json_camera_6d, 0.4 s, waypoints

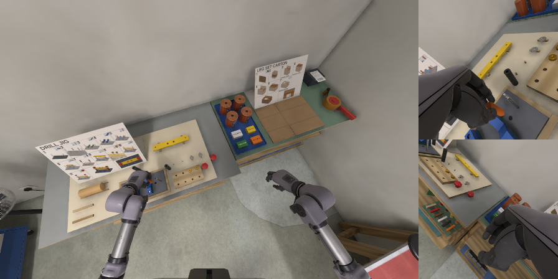R 320 221 712, 0 41 91, -57 -75 34, 22, tips 15 29 124, 22 66 126, 5 65 125, -11 40 66, -27 38 60. L -329 222 759, 0 41 91, -1 91 -41, 8, tips 15 -35 124, 21 -58 125, 5 -56 125, -12 -43 56, -28 -40 50. Base. Head 0 66. Camera 928, 0 -41 -91
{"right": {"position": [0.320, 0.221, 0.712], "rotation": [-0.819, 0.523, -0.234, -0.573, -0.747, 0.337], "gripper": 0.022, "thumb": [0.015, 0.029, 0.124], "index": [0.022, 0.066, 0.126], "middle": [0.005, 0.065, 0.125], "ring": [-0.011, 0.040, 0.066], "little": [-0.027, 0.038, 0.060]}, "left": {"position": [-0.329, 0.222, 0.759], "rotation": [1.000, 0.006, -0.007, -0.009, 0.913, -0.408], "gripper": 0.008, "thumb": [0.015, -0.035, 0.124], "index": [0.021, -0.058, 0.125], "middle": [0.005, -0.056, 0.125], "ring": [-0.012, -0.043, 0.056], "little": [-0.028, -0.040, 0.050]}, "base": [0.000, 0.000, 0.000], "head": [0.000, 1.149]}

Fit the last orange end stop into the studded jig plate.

{"right": {"position": [0.320, 0.220, 0.712], "rotation": [-0.819, 0.523, -0.234, -0.573, -0.747, 0.337], "gripper": 0.021, "thumb": [0.015, 0.029, 0.124], "index": [0.023, 0.067, 0.125], "middle": [0.005, 0.065, 0.125], "ring": [-0.011, 0.040, 0.066], "little": [-0.027, 0.037, 0.059]}, "left": {"position": [-0.328, 0.240, 0.798], "rotation": [1.000, 0.004, 0.003, -0.002, 0.914, -0.406], "gripper": 0.000, "thumb": [0.017, -0.051, 0.119], "index": [0.020, -0.051, 0.122], "middle": [0.005, -0.049, 0.122], "ring": [-0.012, -0.042, 0.056], "little": [-0.027, -0.040, 0.051]}, "base": [0.000, 0.000, 0.000], "head": [0.000, 1.149]}
